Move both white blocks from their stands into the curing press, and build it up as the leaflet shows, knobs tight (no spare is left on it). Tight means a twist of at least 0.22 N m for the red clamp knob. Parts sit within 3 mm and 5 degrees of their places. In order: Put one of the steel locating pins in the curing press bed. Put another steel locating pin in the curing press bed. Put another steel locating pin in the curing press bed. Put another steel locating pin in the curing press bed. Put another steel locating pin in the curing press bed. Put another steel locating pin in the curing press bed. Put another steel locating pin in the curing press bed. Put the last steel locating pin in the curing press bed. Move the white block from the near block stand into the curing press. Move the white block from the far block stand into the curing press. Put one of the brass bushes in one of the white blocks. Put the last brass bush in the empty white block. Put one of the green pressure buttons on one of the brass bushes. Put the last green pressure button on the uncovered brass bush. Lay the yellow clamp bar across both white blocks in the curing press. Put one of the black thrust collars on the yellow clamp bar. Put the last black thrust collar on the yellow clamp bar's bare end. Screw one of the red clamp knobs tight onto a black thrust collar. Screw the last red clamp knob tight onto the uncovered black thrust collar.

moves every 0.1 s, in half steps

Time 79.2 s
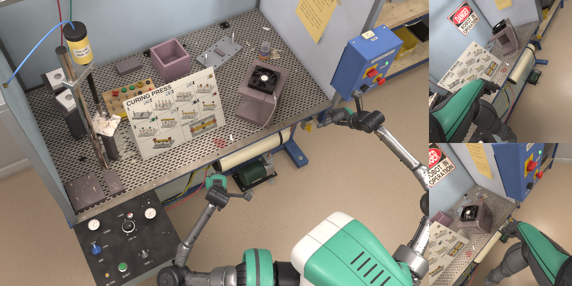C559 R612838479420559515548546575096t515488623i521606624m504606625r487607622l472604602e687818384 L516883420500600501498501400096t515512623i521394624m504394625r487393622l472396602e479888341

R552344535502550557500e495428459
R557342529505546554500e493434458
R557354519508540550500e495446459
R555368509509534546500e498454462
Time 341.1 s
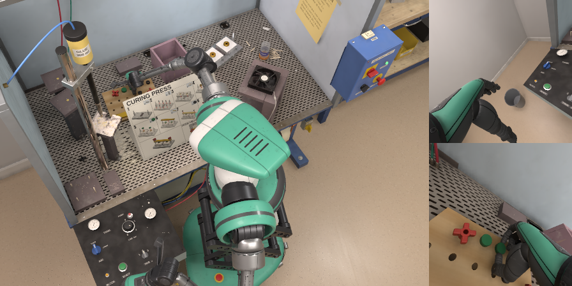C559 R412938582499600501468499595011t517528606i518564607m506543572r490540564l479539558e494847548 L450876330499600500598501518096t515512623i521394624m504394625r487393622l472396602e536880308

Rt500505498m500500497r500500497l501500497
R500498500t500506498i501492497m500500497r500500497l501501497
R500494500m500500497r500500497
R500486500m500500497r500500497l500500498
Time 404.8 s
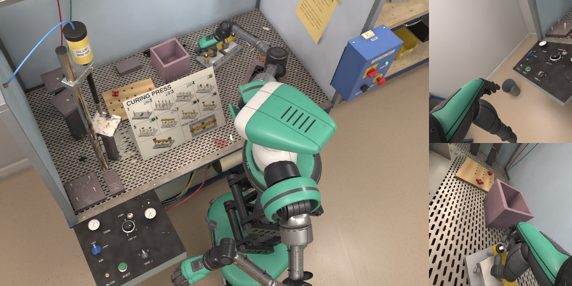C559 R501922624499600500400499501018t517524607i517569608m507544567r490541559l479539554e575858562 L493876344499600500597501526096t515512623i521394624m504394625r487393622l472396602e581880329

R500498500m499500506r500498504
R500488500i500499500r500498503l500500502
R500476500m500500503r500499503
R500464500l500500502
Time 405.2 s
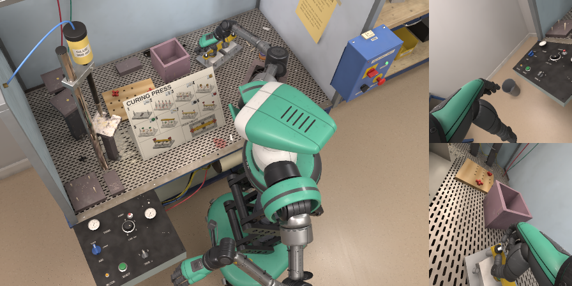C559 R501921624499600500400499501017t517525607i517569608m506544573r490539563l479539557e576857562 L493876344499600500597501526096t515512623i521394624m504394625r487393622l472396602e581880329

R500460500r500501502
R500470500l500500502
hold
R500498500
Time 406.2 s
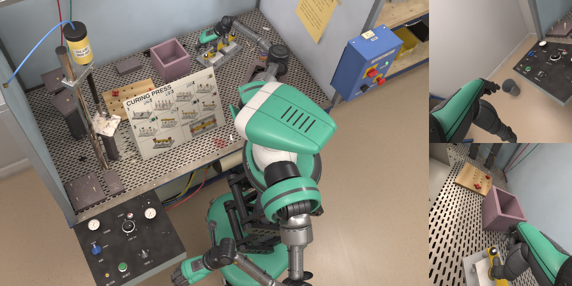C559 R501914624499600500400499501030t517517616i515580620m506544574r490540566l478539560e577854562 L493876344499600500597501526096t515512623i521394624m504394625r487393622l472396602e581880329

Rt501472507i501522505
Rt499482500i501512499
Rt497492499i500506499
hold
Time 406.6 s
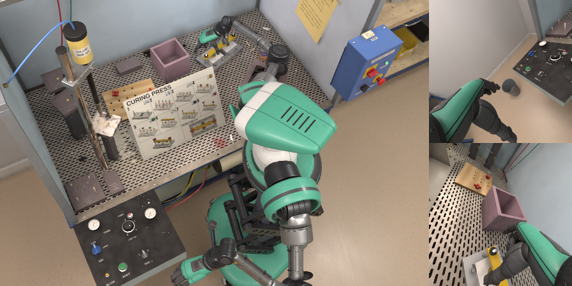C559 R501914624499600500400499501069t517490623i515603624m506544574r490540566l478539560e577854562 L493876344499600500597501526096t515512623i521394624m504394625r487393622l472396602e581880329

Rt499499500
hold
R497488500t500509501i500496501
R493468498t500511501i500490501
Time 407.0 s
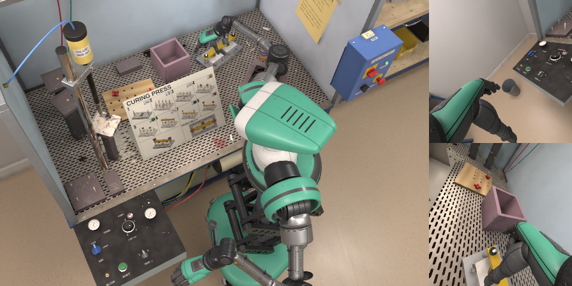C559 R501914624499600500400499501068t515490624i515602625m506544574r490540566l478539560e577854562 L493876344499600500597501526096t515512623i521394624m504394625r487393622l472396602e581880329

R477446491t500511501i500488501
R452434480503500500500t500511500i500491499
R426436470504500499500t500512500i500491499
R408448464506498501500t500512500i500489500
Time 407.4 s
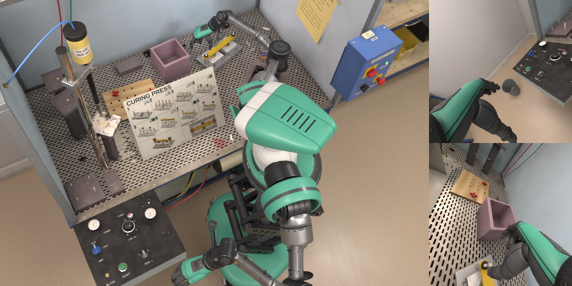C559 R492902620500600502400500501045t515506624i515588625m506544574r490540566l478539560e576849564 L493876344499600500597501526096t515512623i521394624m504394625r487393622l472396602e581880329

R397462460506498501500t500512500i500487500
R396474459506498501500t500511500i500488500
R395482457506498501500t500509500i500488500
R394488455506498501500t500509500i500495500
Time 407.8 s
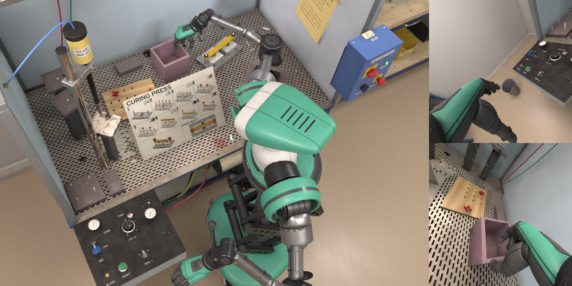C559 R471896612499600505400499500024t515520625i515572625m507544574r490540566l478539560e566844567 L493876344499600500597501526096t515512623i521394624m504394625r487393622l472396602e581880329

R394496455506498501500t500502500i500495500
R392500454506498501500t500503500
R394506455506498501500t500502499i500496499
R394508453507498502500t501508498i501492498m500500498r500500498l501500498
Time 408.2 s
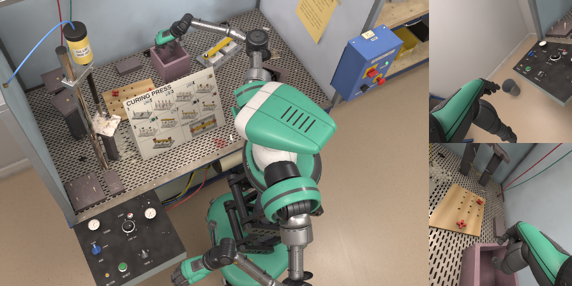C559 R449896603500600509400500498016t515524624i515567625m507544574r490540566l478539560e551842570 L493876344499600500597501526096t515512623i521394624m504394625r487393622l472396602e581880329

R397514453507498502500t500501500i500499500m499500500r500500501l501500500
R397516453507498502500t500503500i500497500m500500499r500500499l501500499
R398522452507498499500t499498501i499504501m500500501r500500501l500500501
R398526452507498499500m500500501
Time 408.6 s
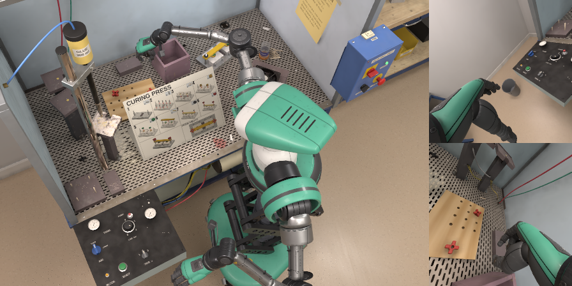C559 R431899595499599512400500497011t515528624i516564625m506544573r490540565l479539559e533841569 L493876344499600500597501526096t515512623i521394624m504394625r487393622l472396602e581880329

R400532450507498502500
R403536451507500502500t500499500
R407542450507500502500
R411550449506498501500e407510450
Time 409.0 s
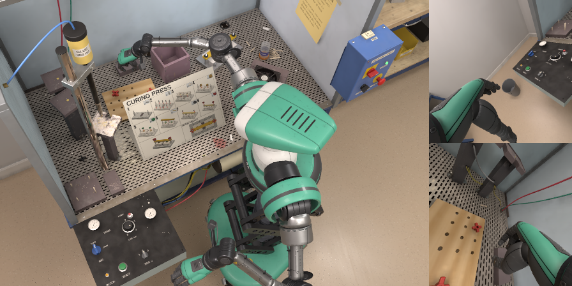C559 R409907583499599517400500496015t515526624i515567625m506544574r490540566l479539559e514843562 L493876344499600500597501526096t515512623i521394624m504394625r487393622l472396602e581880329

R423558450506498501500
R435560452
R457564460504500502500
R474556472504500502500
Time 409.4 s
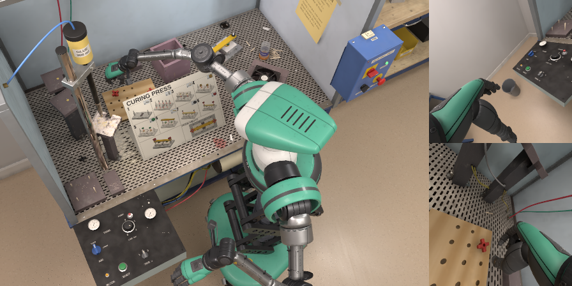C559 R395919573499598519400500495015t515526624i515567625m506544574r490540566l479539560e499847552 L493876344499600500597501526096t515512623i521394624m504394625r487393622l472396602e581880329

R489544483
R498532488
R501520492
R502510496
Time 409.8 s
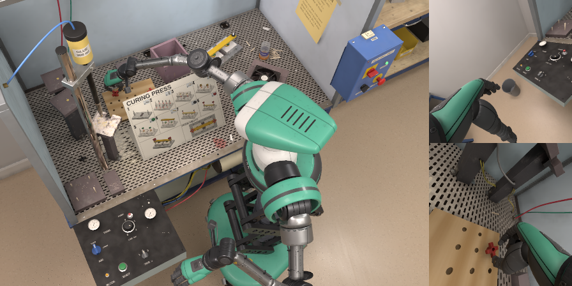C559 R394926570499598520400500495015t515526624i515567625m506544574r490540566l479539560e496850549 L493876344499600500597501526096t515512623i521394624m504394625r487393622l472396602e581880329

hold
R501500502
hold
R500500500
hold
R500500500500498500500
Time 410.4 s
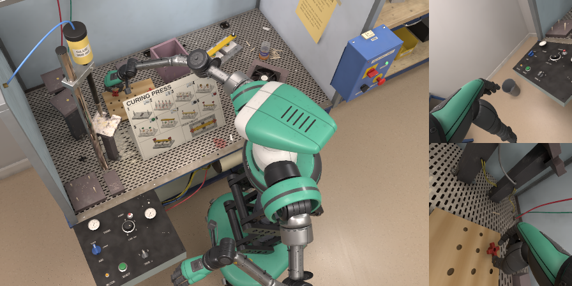C559 R394927570499598520400500495015t515526624i515567625m506544574r490540566l479539560e496850549 L493876344499600500597501526096t515512623i521394624m504394625r487393622l472396602e581880329

R499508498500496500500
R497516500500496500500
R497520500500496500500
R497518500
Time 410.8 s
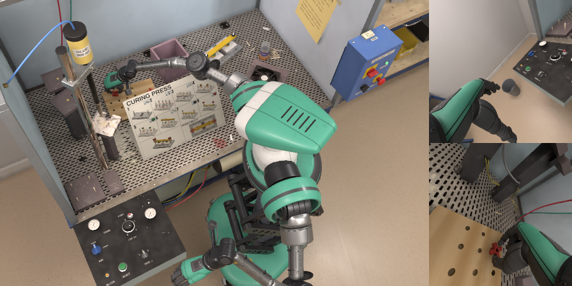C559 R393930570498598520400500492015t515526624i515567625m506544574r490540566l479539560e495852547 L493876344499600500597501526096t515512623i521394624m504394625r487393622l472396602e581880329

R500514500
R499508498
hold
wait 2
Rt500505500i500495500
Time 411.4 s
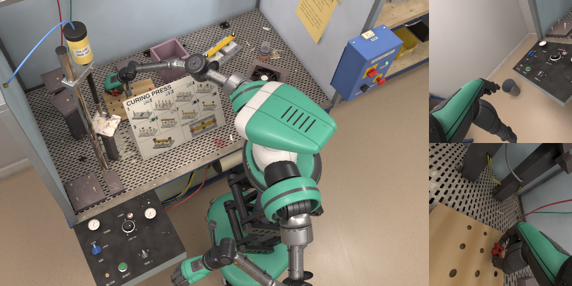C559 R393932570498598520400500492015t515526624i515567625m506544574r490540566l479539560e494854546 L493876344499600500597501526096t515512623i521394624m504394625r487393622l472396602e581880329

hold
Rt500505500i500495500
Rt500504500i500495500
Rt501503499i501496499
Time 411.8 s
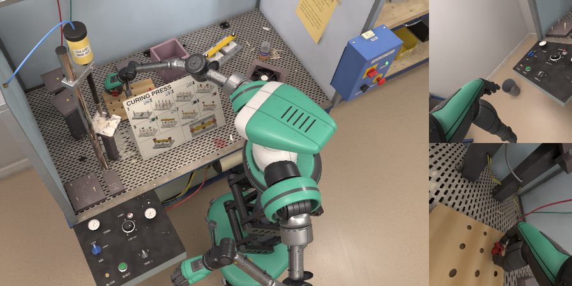C559 R393932570498598520400500492008t515530625i515563626m506544574r490540566l479539560e494854546 L493876344499600500597501526096t515512623i521394624m504394625r487393622l472396602e581880329

Rt501510497i502490496m500500498r500501498l500500498
Rt502516495i503484494m500500497r500500497l501500497
Rt501516495m500500497r500500497
Rt501516495i502485495m500500497r500500497l501501497
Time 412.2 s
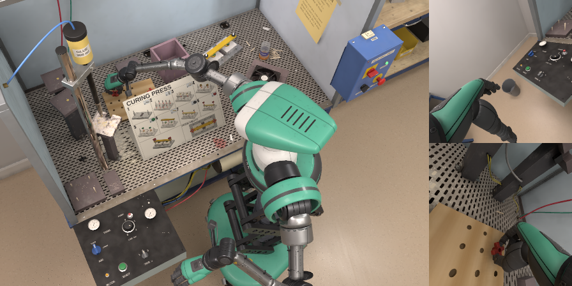C559 R393932570498598520400500492006t515532624i516561625m506544571r490540563l479539557e494854546 L493876344499600500597501526096t515512623i521394624m504394625r487393622l472396602e581880329

R502496499m500500497r500500497
R502492499t502516495m500500497r500500497l500500498
R501488502m500500497r500500497l500500498
R501476502500502500500
